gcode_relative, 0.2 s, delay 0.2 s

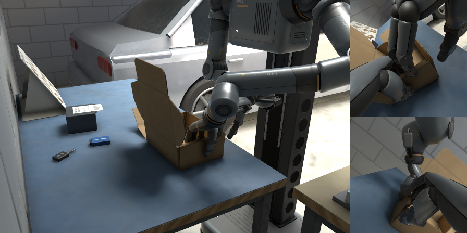R 380 166 889, 45 4 -89, 89 3 45, 45, tips 17 16 123, 26 78 125, 6 77 126, -15 78 121. L 452 162 842, -1 4 -100, -3 100 4, 9, tips 16 -39 122, 25 -62 124, 6 -68 123, -14 -68 120. Base. Camera 975 833 1306, -49 -79 -38, -85 53 -1

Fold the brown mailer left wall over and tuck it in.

T1 G91 G1 X-2.1 Y-0.4 Z7.3 A0.0 B0.0 C0.0 S40.9
T1 M100 (middle) 0.0 4.0 -1.0
T2 G91 G1 X0.2 Y-0.4 Z1.0 A-0.7 B-0.1 C-0.2 S0.0
T2 M100 (thumb) 0.5 4.5 1.3
T2 M100 (index) 0.1 -0.9 0.3
T2 M100 (middle) 0.0 1.3 -0.1
